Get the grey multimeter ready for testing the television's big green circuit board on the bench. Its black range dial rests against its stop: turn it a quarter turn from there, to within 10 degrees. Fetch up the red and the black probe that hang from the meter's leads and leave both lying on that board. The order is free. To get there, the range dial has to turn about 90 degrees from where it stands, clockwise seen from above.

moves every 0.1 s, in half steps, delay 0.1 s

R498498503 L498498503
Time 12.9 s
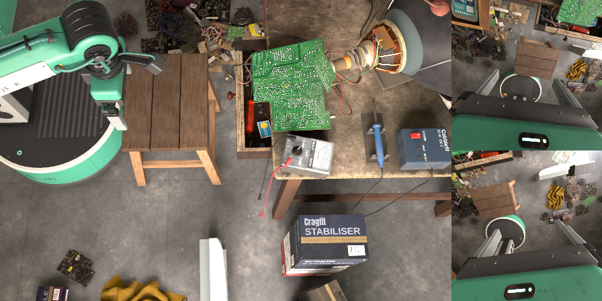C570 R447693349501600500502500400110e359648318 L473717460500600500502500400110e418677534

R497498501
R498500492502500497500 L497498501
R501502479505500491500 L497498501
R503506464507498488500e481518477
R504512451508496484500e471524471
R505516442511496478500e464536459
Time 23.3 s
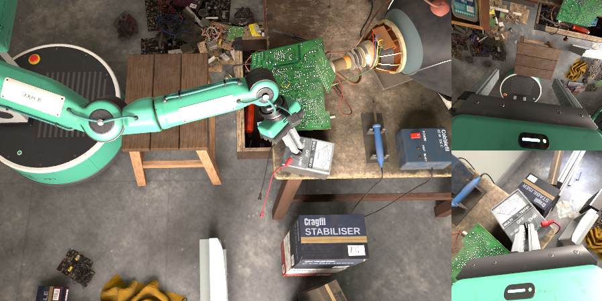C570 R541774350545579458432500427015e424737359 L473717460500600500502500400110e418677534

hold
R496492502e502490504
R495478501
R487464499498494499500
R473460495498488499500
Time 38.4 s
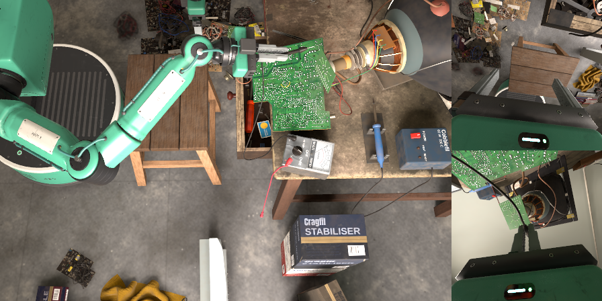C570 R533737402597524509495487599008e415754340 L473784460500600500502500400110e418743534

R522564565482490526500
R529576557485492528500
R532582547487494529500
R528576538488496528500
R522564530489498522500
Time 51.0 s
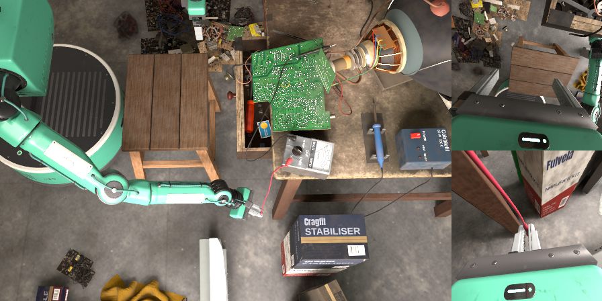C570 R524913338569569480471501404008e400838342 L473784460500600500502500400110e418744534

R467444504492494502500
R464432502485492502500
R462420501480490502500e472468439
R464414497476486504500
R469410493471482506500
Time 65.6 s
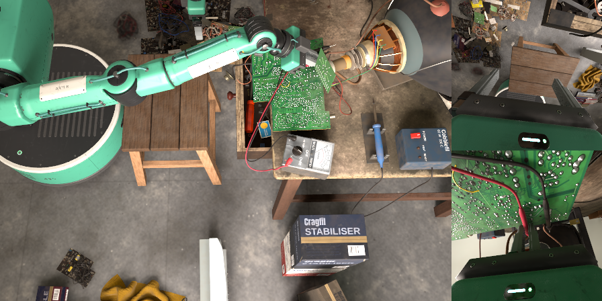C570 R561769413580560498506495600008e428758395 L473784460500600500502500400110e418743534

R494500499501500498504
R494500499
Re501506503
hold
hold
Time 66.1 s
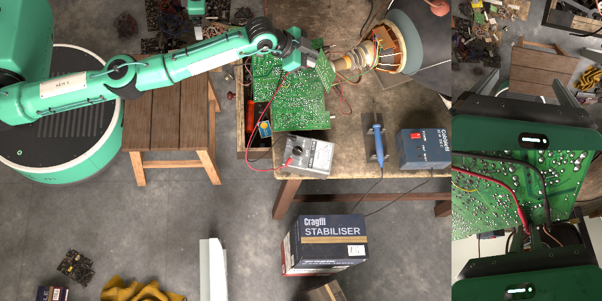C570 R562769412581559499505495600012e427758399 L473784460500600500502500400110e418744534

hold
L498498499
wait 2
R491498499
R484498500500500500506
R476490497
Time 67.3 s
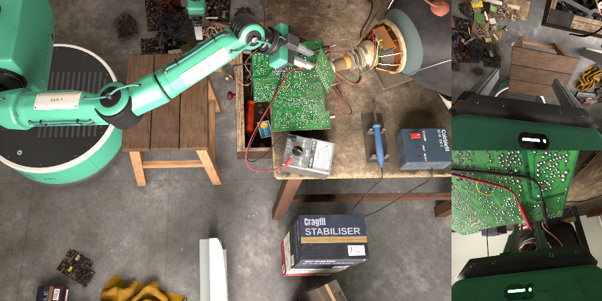C570 R549764412581559498506495600049e424753367 L473784460500600500502500400110e418744534

R425440501e474462450
R433432502e476460467
R451442503e483472482
R468462502e491484495
R486482501
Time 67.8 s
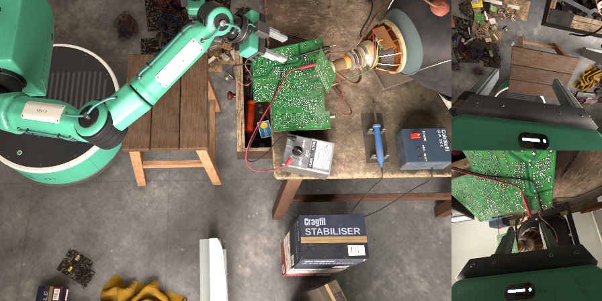C570 R532749412581559498506495600050e418744357 L473784460500600500502500400110e418744534

hold
hold
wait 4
R499498502
hold
hold
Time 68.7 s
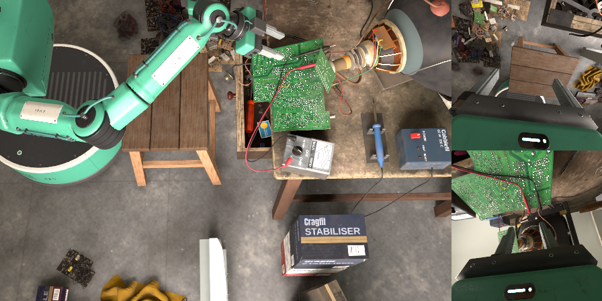C570 R531748412581559498506495600050e418744357 L473784460500600500502500400110e418744534

hold
hold
hold
hold
hold
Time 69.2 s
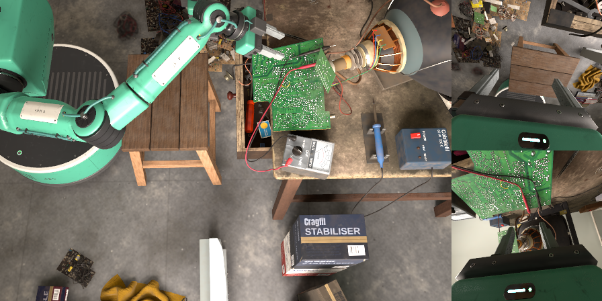C570 R531748412581559498506495600050e418744357 L473784460500600500502500400110e418744534

hold
hold
hold
hold
hold
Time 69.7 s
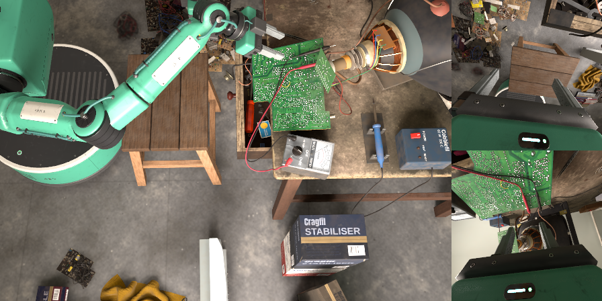C570 R531748412581559498506495600050e418744357 L473784460500600500502500400110e418744534

done
